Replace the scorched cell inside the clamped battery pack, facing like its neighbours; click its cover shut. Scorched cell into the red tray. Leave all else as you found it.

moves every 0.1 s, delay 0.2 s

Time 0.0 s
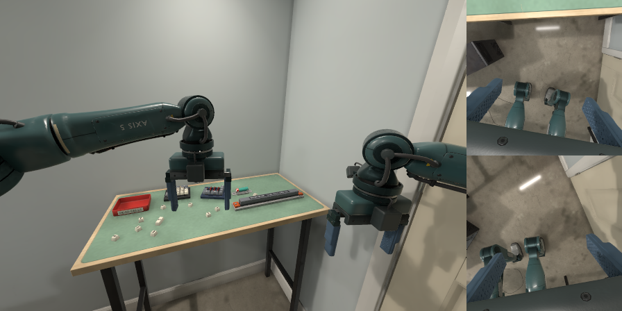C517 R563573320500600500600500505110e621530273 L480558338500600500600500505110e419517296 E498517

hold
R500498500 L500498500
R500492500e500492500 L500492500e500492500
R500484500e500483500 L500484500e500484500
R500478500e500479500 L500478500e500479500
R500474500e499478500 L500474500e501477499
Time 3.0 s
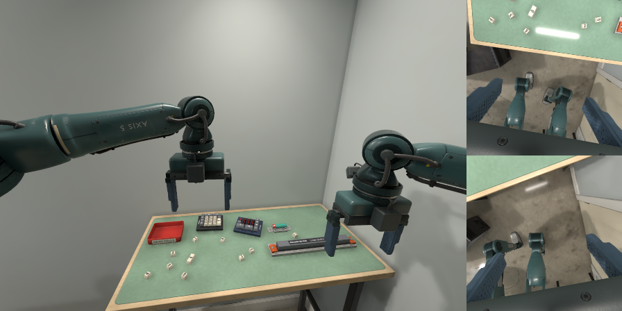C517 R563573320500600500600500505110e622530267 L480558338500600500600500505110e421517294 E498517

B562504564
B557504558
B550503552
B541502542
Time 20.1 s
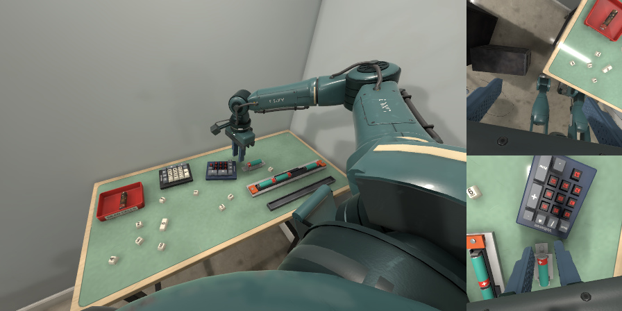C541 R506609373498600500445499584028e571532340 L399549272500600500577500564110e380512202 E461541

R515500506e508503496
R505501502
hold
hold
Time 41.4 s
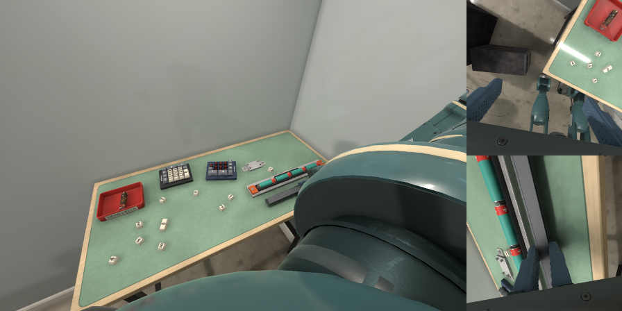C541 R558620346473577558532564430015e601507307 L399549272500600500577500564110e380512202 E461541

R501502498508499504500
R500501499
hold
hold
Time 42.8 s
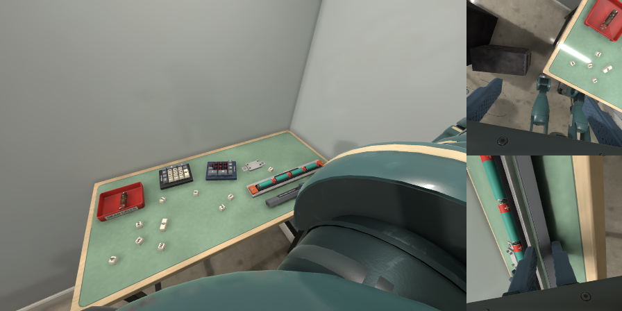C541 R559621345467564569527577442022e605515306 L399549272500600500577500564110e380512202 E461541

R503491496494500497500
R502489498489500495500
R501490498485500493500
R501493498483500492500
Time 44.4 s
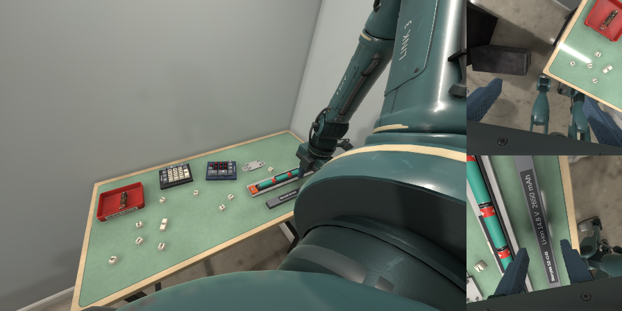C541 R560611344500600500542500409044e556484322 L399549272500600500577500564110e380512202 E461541

hold
R500509502500500500493
R501519503
R501525503
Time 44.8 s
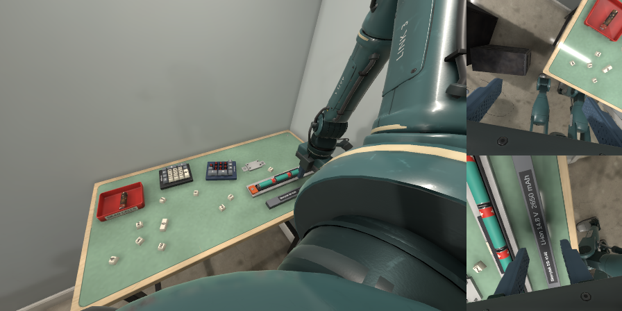C541 R560611344500600500542500409044e556484322 L399549272500600500577500564110e380512202 E461541

R501524502
R500519500
R500514500
R500508501
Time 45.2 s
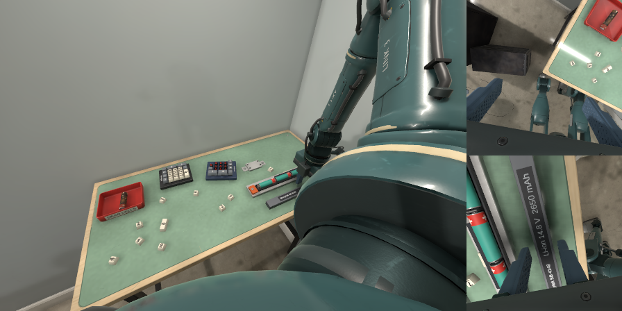C541 R560621345500600500542500409037e557492329 L399549272500600500577500564110e380512202 E461541

hold
hold
R500499500500500500463
hold
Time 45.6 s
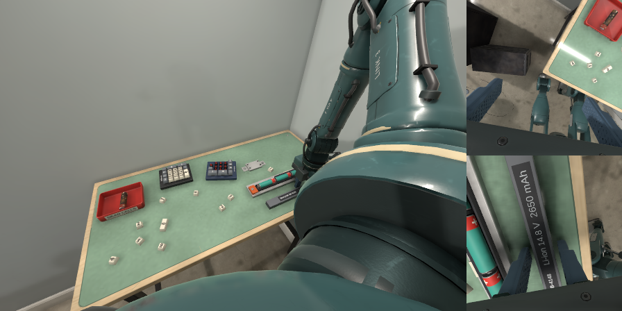C541 R560625345500600500542500409037e557496332 L399549272500600500577500564110e380512202 E461541

hold
hold
hold
hold
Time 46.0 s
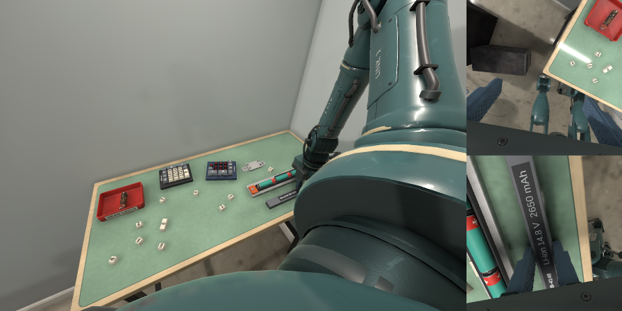C541 R560625345500600500542500409025e557496332 L399549272500600500577500564110e380512202 E461541

R500490500
R499480501
R496474506
R494474513e489482487
R491483517e488490494
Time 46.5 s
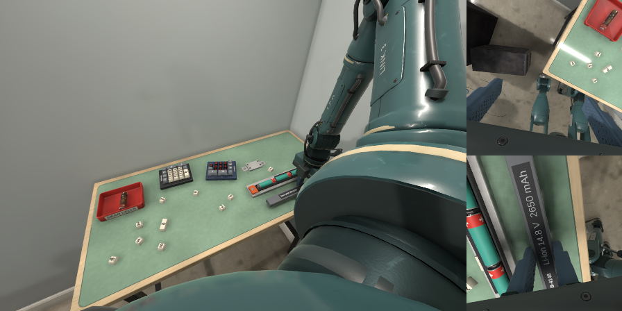C541 R560620345500600500542500409024e557492329 L399549272500600500577500564110e380512202 E461541

R490494517
R494500511
hold
hold
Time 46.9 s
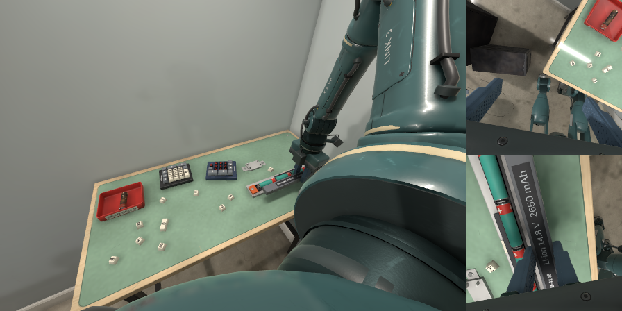C541 R557613352500600500542500409024e553487326 L399549272500600500577500564110e380512202 E461541

hold
R497500509
R493501518e502506505
R491501519e504507505
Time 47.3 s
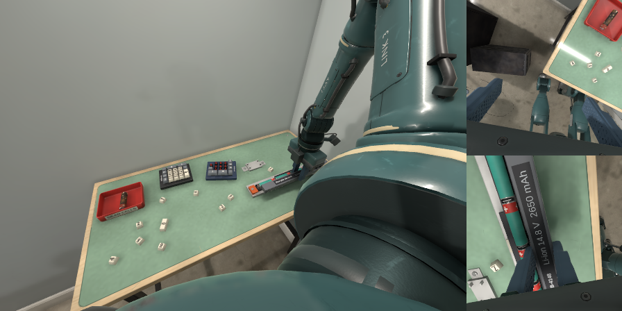C541 R556613353500600500542500409024e552488327 L399549272500600500577500564110e380512202 E461541

R493502515500501501500e504506504
R496505508e503507505
R499509503500500500500e504508506
R501511500e504508506
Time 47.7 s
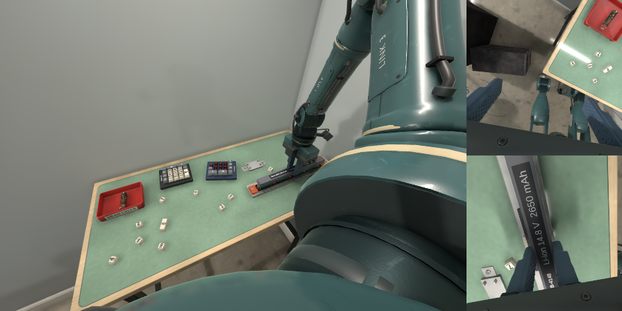C541 R553614360500600500542500409024e553490328 L399549272500600500577500564110e380512202 E461541

R500510500e503508505
R500510500
R500510500
R500510500
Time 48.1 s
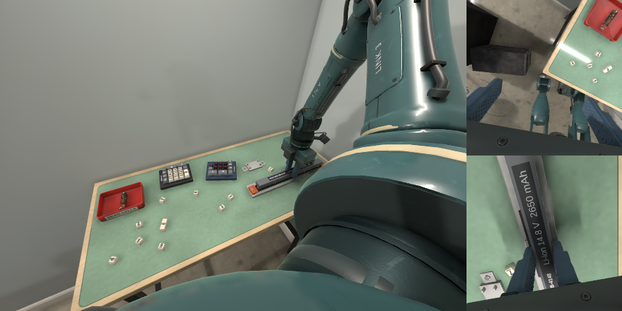C541 R553618360500600500542500409024e554494331 L399549272500600500577500564110e380512202 E461541

R500512500
hold
hold
hold
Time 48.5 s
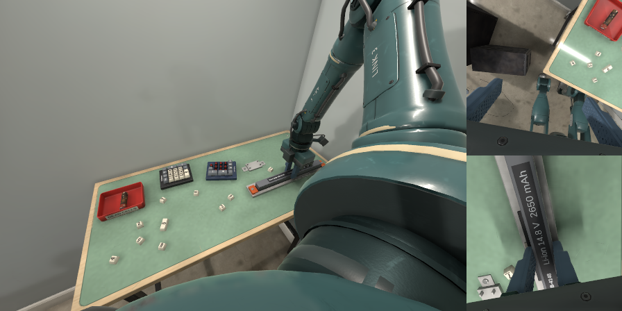C540 R553620361500600500542500409024e555496333 L399549272500600501577499564110e380512203 E461541

hold
R500509500
R500505500
R500502500
R500499500
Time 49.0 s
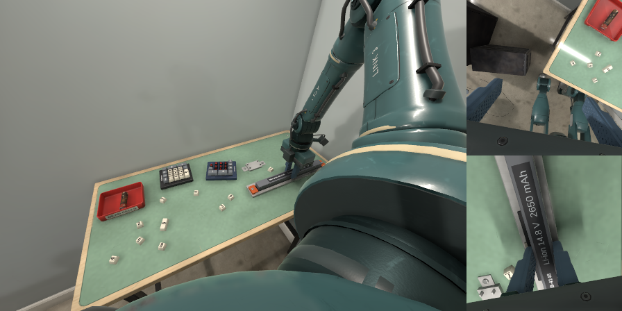C540 R553619361500600500542500409024e555495333 L399549272500600501577499564110e380512202 E461541

R499498500
hold
hold
hold
R500498500500500500520
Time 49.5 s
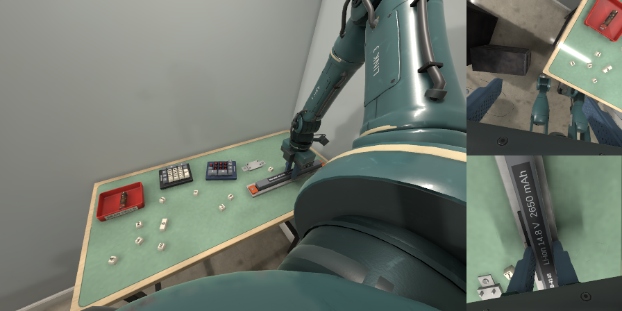C541 R553619360500600500542500409024e555495332 L399548272500600500577500564110e380512202 E461541

hold
hold
R500500499
R500498499
R500487500
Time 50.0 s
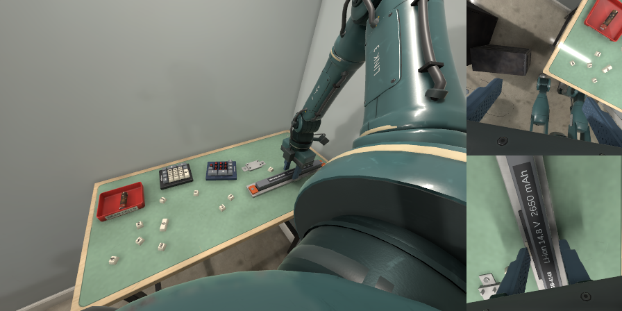C541 R553619361500600500542500409044e555494332 L399549272500600500577500564110e380512202 E461541

R500475499e509482484
R500464493e516475474
R501459486e520472466
R501461477e521473462
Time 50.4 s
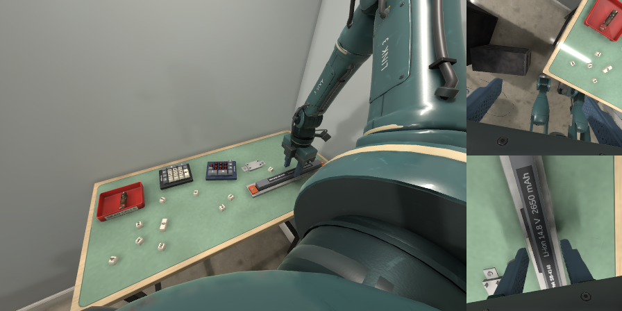C541 R553613360500600500542500409044e556490328 L399549272500600500577500564110e380512202 E461541

R501468470e521477461
R501477472e518484467
R500484479e517491474
R500492489e511497486
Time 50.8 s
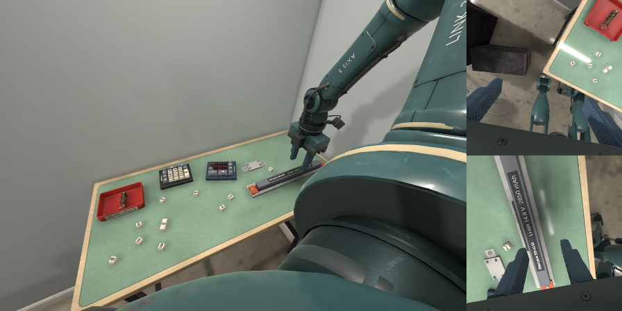C541 R553597351500600500542500409044e565479312 L399549272500600500577500564110e380512202 E461541

hold
hold
hold
hold
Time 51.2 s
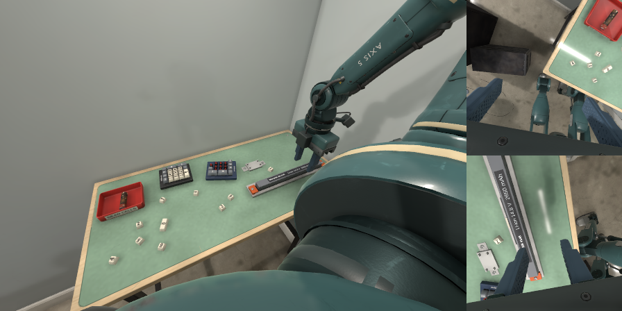C541 R553592345500600500542500409044e570476305 L399549272500600500577500564110e380512202 E461541

hold
R500500500
hold
hold
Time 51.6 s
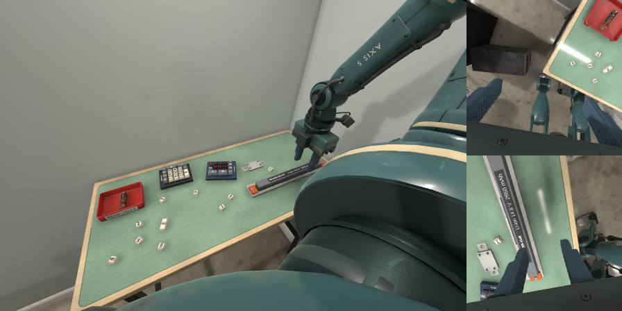C541 R553592345500600500542500409044e570476305 L399549272500600500577500564110e380512202 E461541

hold
hold
hold
hold
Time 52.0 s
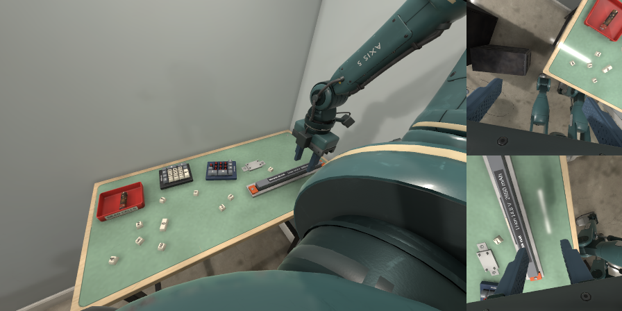C541 R553592345500600500542500409044e570476305 L399549272500600500577500564110e380512202 E461541

done
